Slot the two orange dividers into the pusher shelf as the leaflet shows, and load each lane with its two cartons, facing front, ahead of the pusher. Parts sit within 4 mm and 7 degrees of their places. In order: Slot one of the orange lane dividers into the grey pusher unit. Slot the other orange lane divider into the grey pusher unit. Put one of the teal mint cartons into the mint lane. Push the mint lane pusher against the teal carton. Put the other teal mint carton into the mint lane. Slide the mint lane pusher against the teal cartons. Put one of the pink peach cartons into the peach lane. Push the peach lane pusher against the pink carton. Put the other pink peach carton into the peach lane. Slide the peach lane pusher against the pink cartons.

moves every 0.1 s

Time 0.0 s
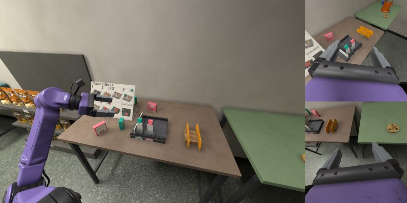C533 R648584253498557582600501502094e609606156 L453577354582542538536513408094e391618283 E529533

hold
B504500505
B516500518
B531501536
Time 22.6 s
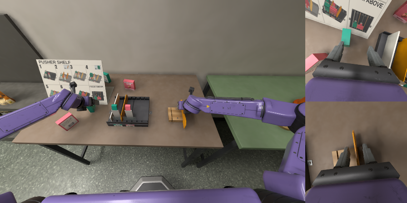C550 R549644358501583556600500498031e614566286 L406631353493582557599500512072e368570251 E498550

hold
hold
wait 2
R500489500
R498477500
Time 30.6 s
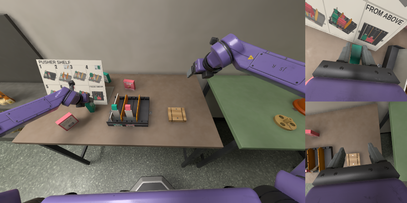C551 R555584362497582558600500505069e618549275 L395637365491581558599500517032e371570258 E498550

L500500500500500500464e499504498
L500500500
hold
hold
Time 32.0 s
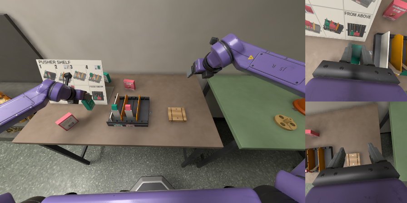C551 R555584362497582558600500505069e618549274 L405618356507581558599502486027e368569249 E498550

L548445458498541501500
L553450455498544501500
L556455453499546501500
L561464453499547502500
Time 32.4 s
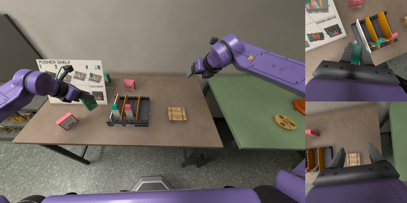C550 R555584362497582558600500505069e618549275 L420603343529583549584503446027e367569242 E498550

L563474454499547502500
L560486462499547502500
L554498471499546502500
L546511483500545501500
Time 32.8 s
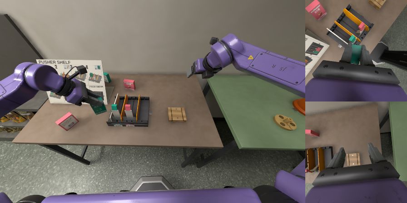C550 R555584362497582558600500505069e618549275 L442597329548584524539505408027e368566247 E498550

L538522491500542501500
L528527497500535501500
L520524500501526500500
L511516501501515500500
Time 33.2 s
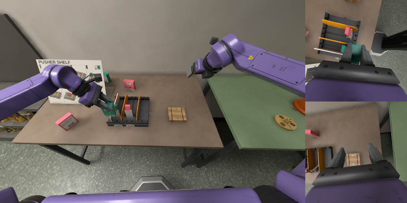C551 R555584362497582558600500505069e618549274 L450605328553585506504505400027e371562257 E498550

hold
hold
hold
hold
hold
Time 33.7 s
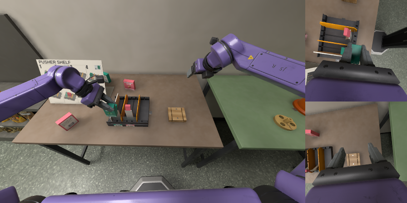C550 R555584362497582558600500505069e618549275 L452607328553585503498506400027e372562259 E498550

L502506509501500500500
L502511518502500500500
L503518523503500500500
L503522521
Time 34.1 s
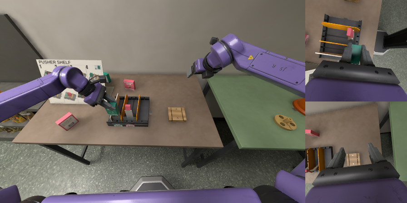C550 R555584362497582558600500505069e618549275 L452609332553585504497506400027e374562263 E498550

L503521514
L503517508502500500500
L502514503
L501513502501500499500
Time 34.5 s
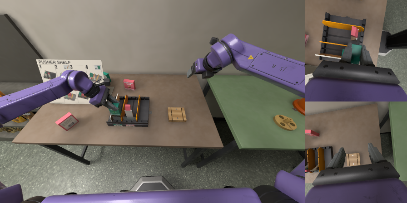C551 R555584362497582558600500505069e618549275 L453616336553585505497508400027e375563265 E498550

L499517502498500497500
L498521504496500496500
L496524504495500495500
L495528504494499496500
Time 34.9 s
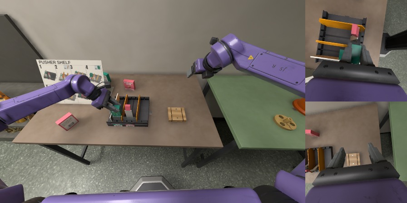C550 R554584362497582558600500505069e618549275 L453621337556583503497506400027e375565267 E498550

L495526502495499497500
L496523501
L499514499
hold
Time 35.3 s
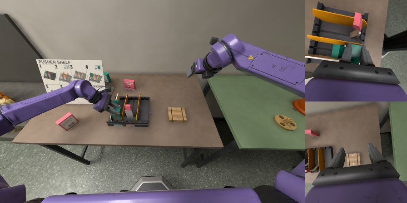C551 R555584362497582558600500505069e618549274 L452629337559581500498501400027e376568268 E498550

hold
hold
hold
L500501501499501500510
hold
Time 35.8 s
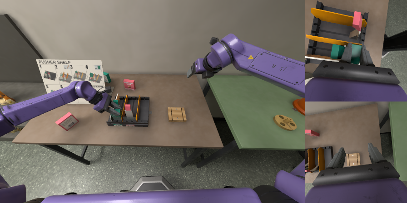C550 R555584362497582558600500505069e618549275 L452630337559581499498501400037e376568268 E498550

hold
hold
L500494500
L500482500
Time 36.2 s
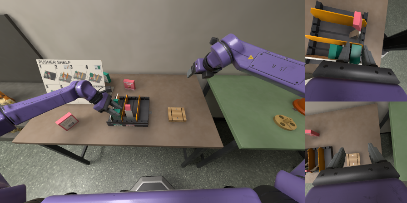C550 R555584362497582558600500505069e618549275 L452630337559581498497500400037e376568269 E498550

L500470499
L500464496
L500464493
L500466493500499501500
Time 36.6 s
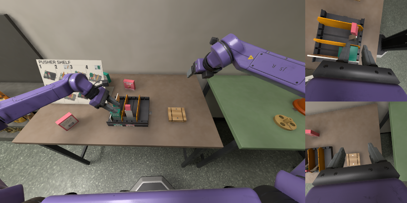C550 R555584362497582558600500505069e618549275 L452618336559581499497500400037e375565266 E498550

L501467495500496505533
L501465498500491512500
L503464500499489516500
L505466501499489516500e510479509
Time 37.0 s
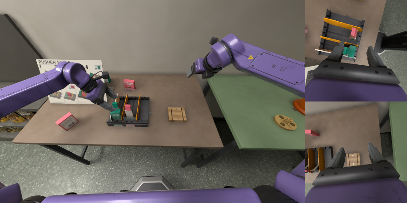C551 R555584362497582558600500505069e618549274 L452608335550587503505500400070e376560265 E498550

L505474501499492511500
L504485501
hold
hold
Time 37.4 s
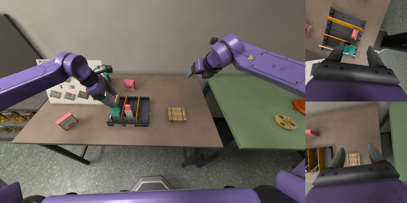C551 R554584362497582558600500505069e618549275 L454602335541591505512500401070e378556268 E498550

hold
hold
hold
B504500507
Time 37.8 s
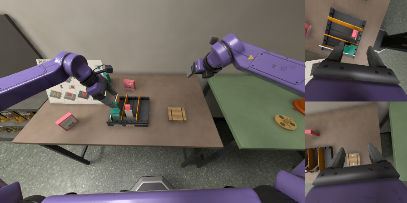C550 R555584362497582558600500505069e618549274 L454602335541591505512500401070e378556268 E498550

B510500518
B517500531
L497502502 B524501543
R497501503499499500500 B530501554
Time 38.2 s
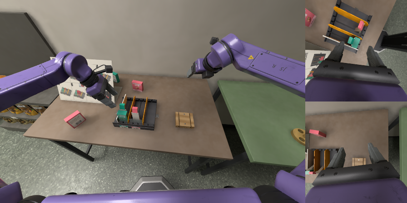C550 R554583362497581558600500505069e619549271 L453601335541591505512500401070e379556269 E498550

B535502562
B539502569
L498500500 B541503575
L498500500500499500500 B543503577
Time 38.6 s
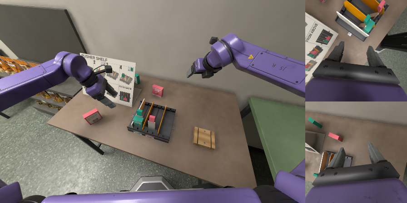C551 R554584362496582557600501506069e619549269 L453602335541591505512500401070e379556269 E498550

R498500500 L498500500 B543503576
B542503573
B539503570
B535502562
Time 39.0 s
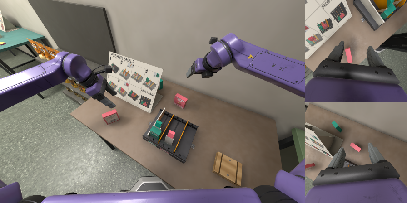C551 R554584362496582557600500506069e619549270 L453602335541591505513500401070e379556267 E498550

B530502553
R501499498 L501499498 B525501544
R502499498 B519501533
L502499499 B511501520
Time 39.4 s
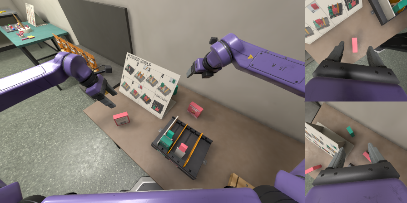C551 R554584362497582557600500506069e618549273 L453602335541591505513500401070e378556267 E498550

hold
R503498496 L502498498500501500500
hold
hold
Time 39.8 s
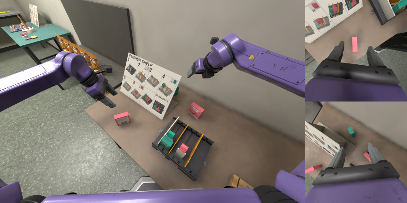C550 R555583362496582557600500506069e618549275 L453601335541591505512500401070e378556268 E498550

L500501501
R499501502
hold
hold
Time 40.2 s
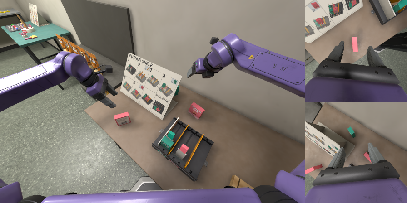C551 R555584362496582557600500506069e618549274 L454602335541591505512500401070e378556267 E498550

hold
hold
hold
R502509510499498500500
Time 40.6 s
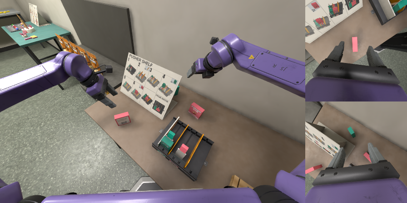C551 R555584362496582557600500506069e618549274 L454602335541591505512500401070e378556267 E498550

R503520521498496500503
R504534536496492500500
R503545547495487499500
R497554554492481498500
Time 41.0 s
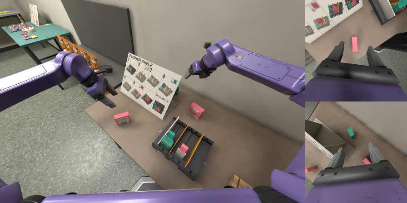C550 R556595374491585552599500516072e615552280 L454602335541591505512500401070e378556268 E498550

R491559556491477497500
R483560553491478497500
R477558549494482498500
R473555545496487499500
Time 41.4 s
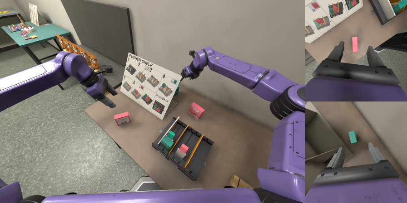C551 R551612390484590541593500537072e601559294 L454602335541591505512500401070e378556267 E498550

R472551541
R476542534500496500500
R481532527
R488519516
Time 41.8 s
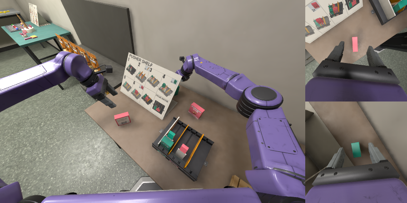C551 R543629403481591537590501544072e585568304 L454602335541591505512500401070e378556267 E498550

R494509508
hold
hold
hold
hold
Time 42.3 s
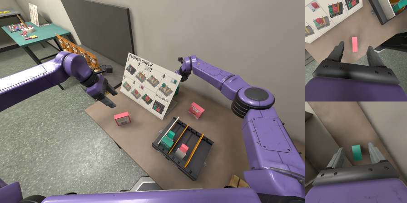C550 R542630404481591538590500544072e582570305 L454602335541591505512500401070e378556268 E498550

R499508500
R499517499500499499500
R499523499
R499522499
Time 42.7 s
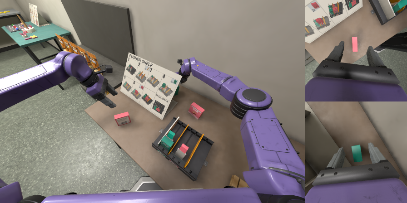C550 R542634404482591538590500544072e581572306 L454602335541591505512500401070e378556268 E498550

R499515500
hold
hold
R501500500500500500460
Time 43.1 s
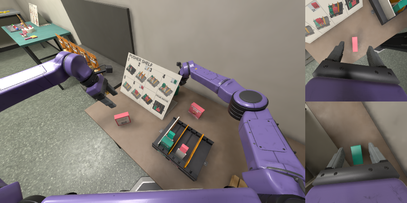C551 R541638404482591538590500544072e581574306 L454602335541591505512500401070e378556268 E498550

R501500500500500500460
R500500500500500500460
R500500500500500500460
hold
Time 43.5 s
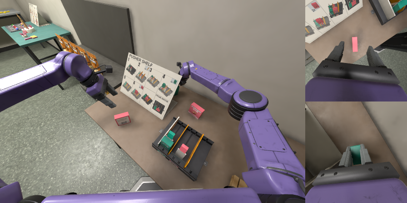C551 R541638404482591538590500544027e581574306 L454602335541591505512500401070e378556268 E498550

hold
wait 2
R502490499500502500500 L489502503500497501500
R506478497500506500500 L477504507500492503503
R515463492500513500500 L459507513499482506500
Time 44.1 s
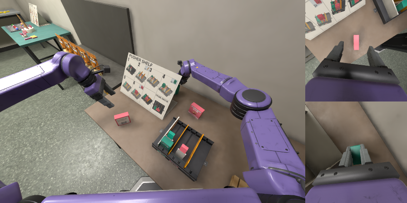C551 R542634403483591538591500541027e582572305 L449602336539592507517500401073e377556266 E498550

R523452485499521500500 L446509517497474509500
R534442474499532501500 L438511519496469511500
R541437461498541501500 L438511518495469511500
R542439446498548501500 L447509515496475509500
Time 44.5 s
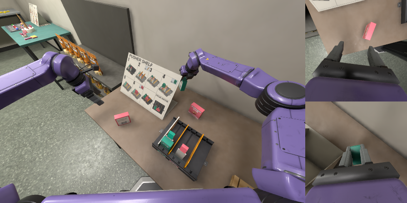C551 R554615395497591542600501505027e593560299 L430606343525596513549499413073e375557262 E498550

R537444433498551501500 L460506511498483506500
R523455423498552501500e530464465 L476504506
R509466417498552501500 L488502503
R491479414498551501500 L496501501500499501500
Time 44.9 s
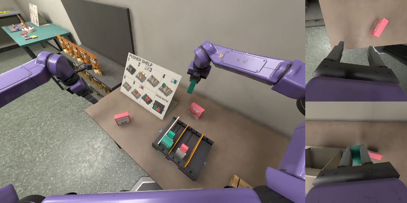C550 R561601373516591537589503455027e605547288 L422607345521597514558500418073e374557262 E498550

R477489414498550501500
R462497418498549501500
R451503423498548501500
R442507429499547501500
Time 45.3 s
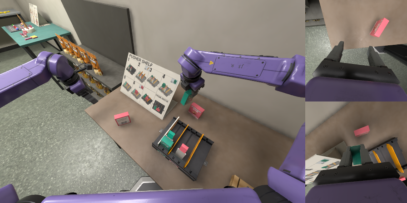C550 R548599343532592521546504411027e602540286 L421607345520597514558500418073e374557262 E498550

R435511434499547501500
R429511440500547502500
R423510446500547502500 L500500500
R420505455500543502500
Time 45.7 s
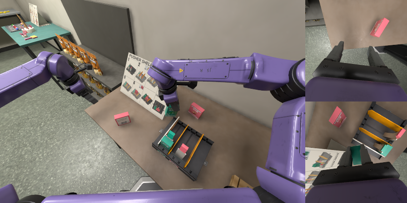C551 R528602326537593505500505400027e586539295 L421607345520597514558500418073e374557261 E498550

R420500463500537501500
R426494472500527501500
R434490479500518501500
R445488484500510501500
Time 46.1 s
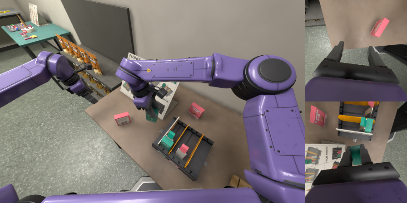C551 R503601315536593492465506406027e565542301 L421607345520597514558500418073e375557261 E498550

R455488488500505501500
R471492492
R485495496500501501500
R495499499
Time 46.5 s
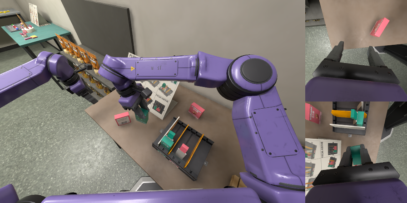C550 R492598312535593491461506408027e555542301 L422607345520597514558500418073e375557261 E498550

hold
R500500500
hold
B497500495
